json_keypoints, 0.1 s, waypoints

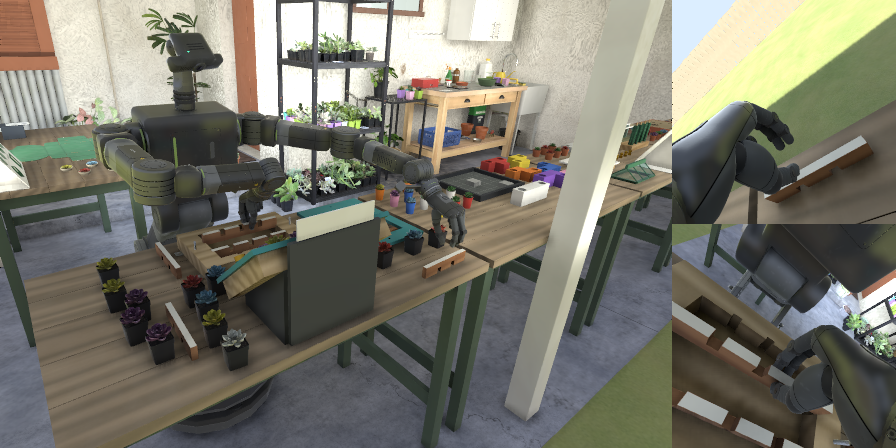R 280 79 66, -3 -1 -100, -100 -1 4, 9, tips 16 34 124, 24 58 125, 7 58 125, -10 43 56, -22 42 51. L 737 469 90, 24 1 -97, -97 -3 -24, 25, tips 15 -27 124, 24 -66 125, 7 -67 126, -10 -40 66, -21 -39 59. Base. Camera 1403 -457 627, -72 56 -41, 60 80 3
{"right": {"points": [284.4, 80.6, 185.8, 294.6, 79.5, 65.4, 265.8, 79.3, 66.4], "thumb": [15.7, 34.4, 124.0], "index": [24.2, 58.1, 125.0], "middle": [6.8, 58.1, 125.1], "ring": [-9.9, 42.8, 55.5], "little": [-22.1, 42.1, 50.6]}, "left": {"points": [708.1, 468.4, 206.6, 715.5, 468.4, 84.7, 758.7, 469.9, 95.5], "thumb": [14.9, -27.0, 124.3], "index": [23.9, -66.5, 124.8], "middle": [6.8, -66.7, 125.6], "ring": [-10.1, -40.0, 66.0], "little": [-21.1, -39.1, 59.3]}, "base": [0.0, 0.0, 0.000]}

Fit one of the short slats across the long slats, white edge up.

{"right": {"points": [286.1, 81.3, 169.4, 289.6, 79.8, 49.1, 269.6, 79.7, 50.1], "thumb": [17.5, 51.7, 117.9], "index": [22.2, 48.5, 121.3], "middle": [5.4, 49.7, 121.2], "ring": [-10.1, 42.5, 55.7], "little": [-21.4, 41.3, 51.1]}, "left": {"points": [707.2, 467.7, 180.3, 714.9, 467.8, 58.5, 757.5, 469.3, 69.1], "thumb": [14.7, -26.9, 124.3], "middle": [7.1, -66.1, 124.4], "ring": [-10.2, -40.2, 65.7], "little": [-20.5, -38.7, 58.9]}, "base": [-0.2, -0.4, 0.000]}
